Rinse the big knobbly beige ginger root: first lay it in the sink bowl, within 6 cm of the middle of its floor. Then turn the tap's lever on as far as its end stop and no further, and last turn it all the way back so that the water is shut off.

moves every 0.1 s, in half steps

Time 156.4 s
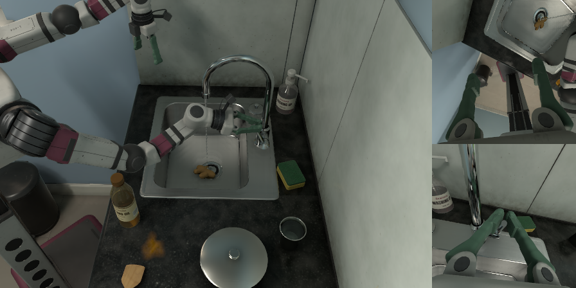C548 R535717469597522503501508400003e434713432 L441685521499600500568500427100e384649515

R457520501502504498500
R464520500504504499500
R469518501
R476514500502502502500
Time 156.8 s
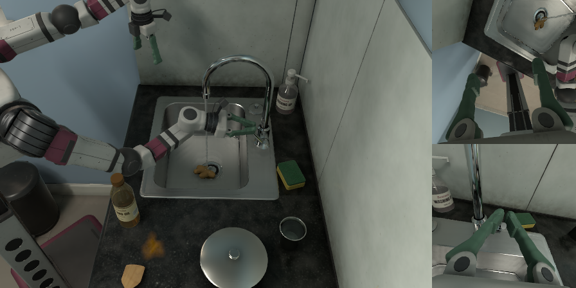C548 R531719469598519501499510400003e431717431 L441685521499600500568500427100e384649515

hold
hold
hold
hold
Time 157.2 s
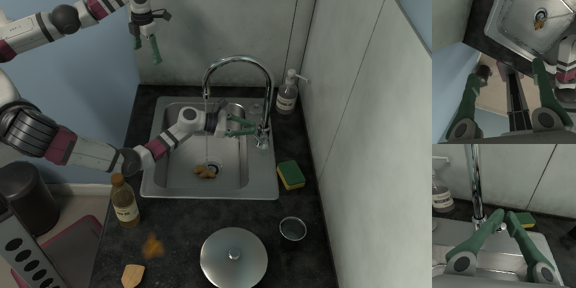C548 R531719469598519501499510401003e430717431 L441685521499600500568500427100e383649515

R478512500
R471516501
hold
R478512500
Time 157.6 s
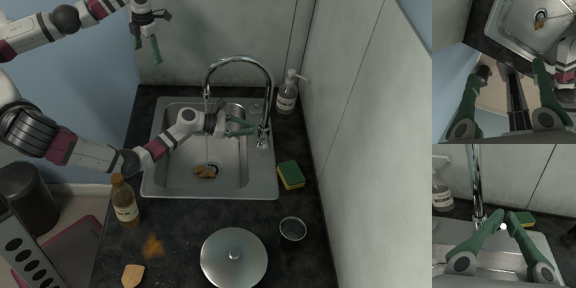C548 R530720469598519501499510401003e430718431 L441685521499600500568500427100e384649515

hold
hold
hold
hold
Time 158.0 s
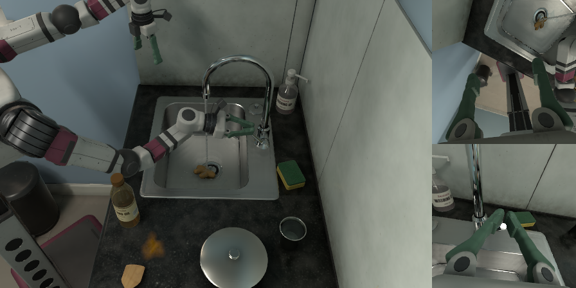C548 R530720469598519501499510401003e430718431 L441685521499600500568500427100e384649515

hold
R488506500499500506510
R496500501499500506511
R498498500
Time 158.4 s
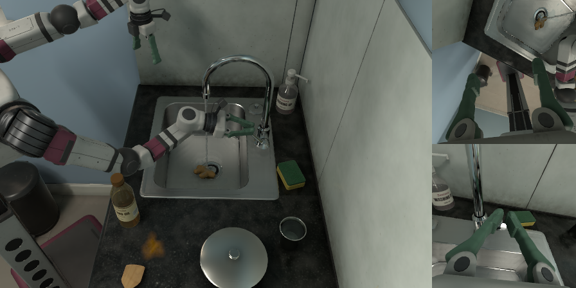C548 R530720469598521501499510400008e430717431 L440685521500600500568500427100e383649515

hold
hold
R500504500
R488512500
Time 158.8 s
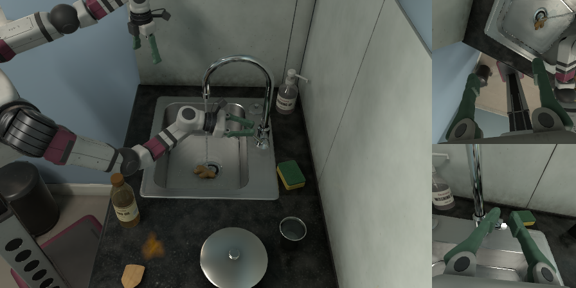C548 R529720469598521501499510400017e430717431 L441685521500600500568500427100e383648515

R474522499500500500490
R467526502
R469524503500500498500
R482514501
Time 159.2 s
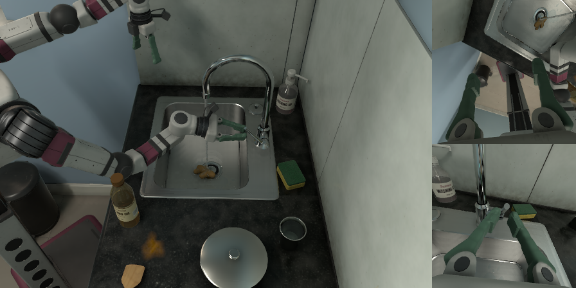C548 R523726469598521501499510400013e425721430 L440685521500600500568500427100e383648515

R494506501
hold
R500500500500500500495
hold
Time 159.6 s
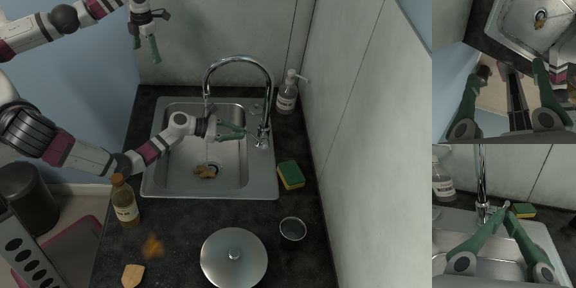C548 R523726469598521501499510400000e424722430 L440685521500600500568500427100e384649515

R502498500
R510492500500500502500
R518484499497498506500
R525480498495496507500
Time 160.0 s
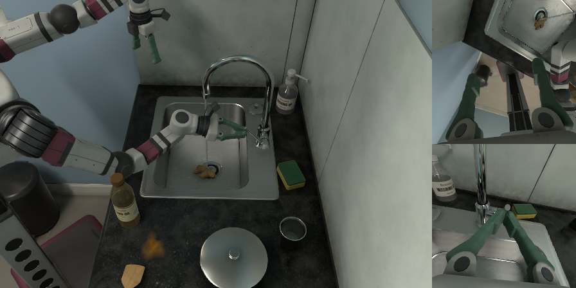C548 R524725470597524502500508400000e426721430 L440685521500600500568500427100e383649515

R535472496497494506500
R543472497497494506500
R545474498499494506500
R547480498499494506500 L504502499
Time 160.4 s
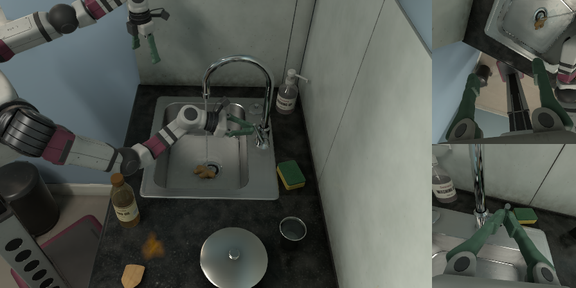C548 R530721469595529505503507400000e431717431 L440685521500600500568500427100e383648515

R547484498501494506500
R547488498503494509500
R549490499502496511500
R545494498501498506500
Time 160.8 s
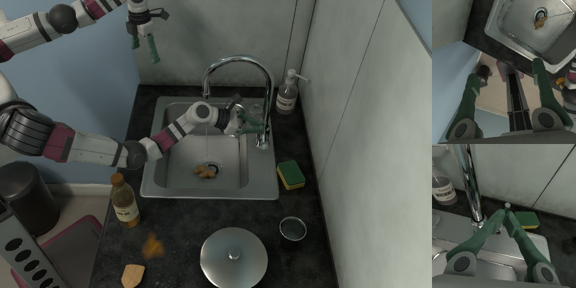C548 R538718469592537509507508401000e437710432 L439684521500600500568500427100e383649515

R539498497500500502500
R529498499
hold
hold
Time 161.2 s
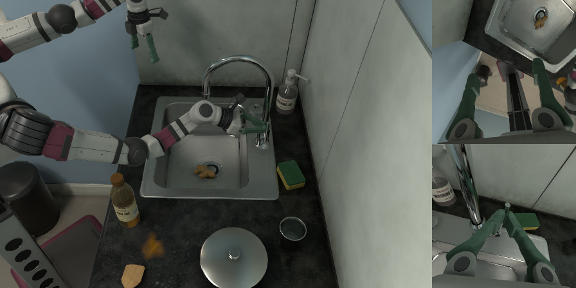C548 R539718469592538509506508401000e439708433 L439684521500600500568500427100e383649515

hold
hold
R513494498500498498540
R498488498499498496540
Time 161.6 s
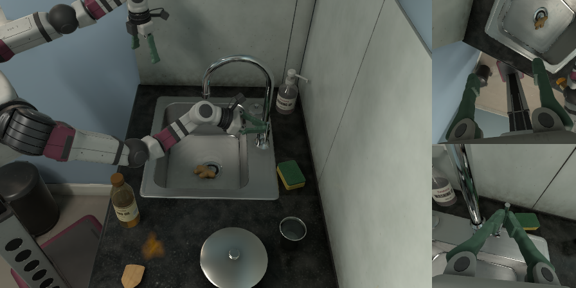C548 R539718469592537510507508401000e439709432 L440685521500600500568500427100e383649515

R474474495495500503540
R447464491496498513540
R439460489492496521540
R447464491491496527540 L494496499
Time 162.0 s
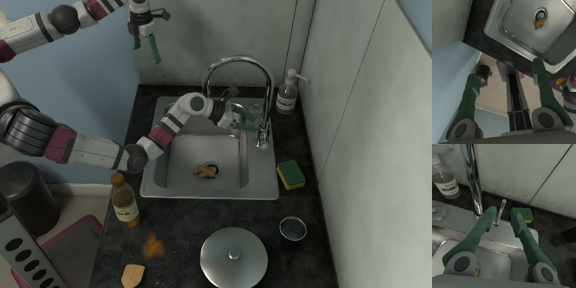C548 R529710467587548509508504400034e437712430 L440685521500600500568500427100e384649515

R461476493491498529534 L502500500
R472486495491498527500 L504502501
R483490495492498521500
R489490496495498515500
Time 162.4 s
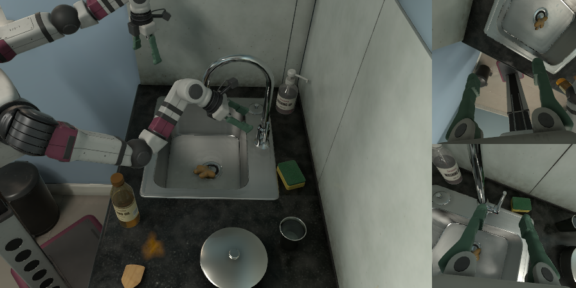C548 R524707466578563508510500400064e441707431 L441685521500600500568500427100e384649515

R492494497
hold
hold
R500502500
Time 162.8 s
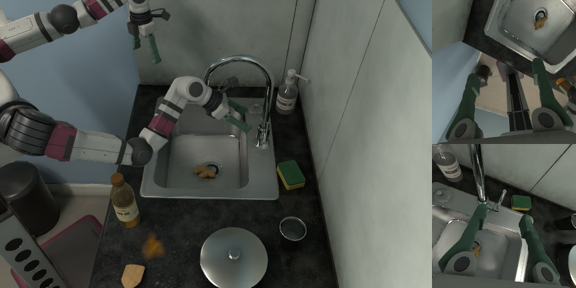C548 R523707465576564508510500401064e442706431 L440685521500600500568500427100e383649515

hold
hold
hold
hold
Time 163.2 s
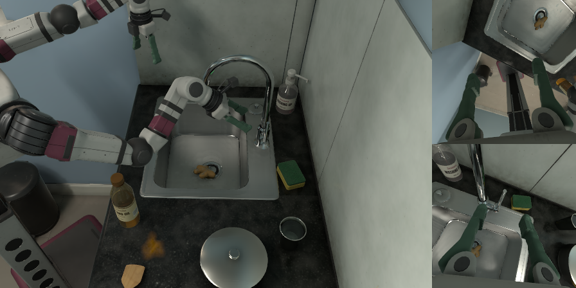C548 R523707465576564508510500400064e441706431 L440685521500600500568500427100e383649515

hold
hold
hold
hold
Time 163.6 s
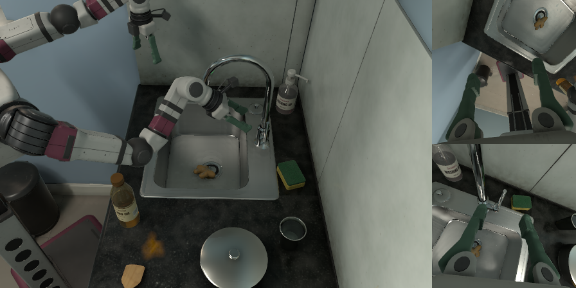C548 R523707465576564508510500400064e441706431 L440685521500600500568500427100e384649515

hold
hold
hold
hold
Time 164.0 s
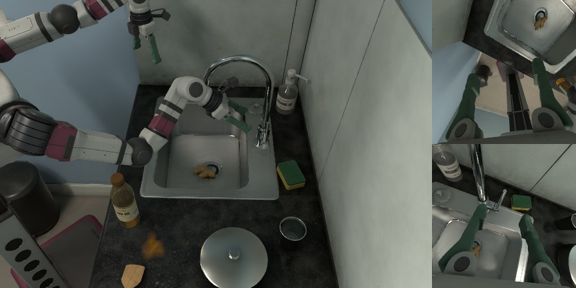C548 R523707465576564508510500400064e441706431 L440685521500600500568500427100e384649515

hold
hold
hold
hold
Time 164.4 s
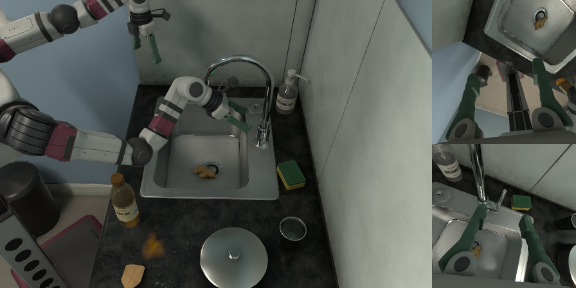C548 R523707465576564508510500400064e441706431 L440685521500600500568500427100e384649515

done
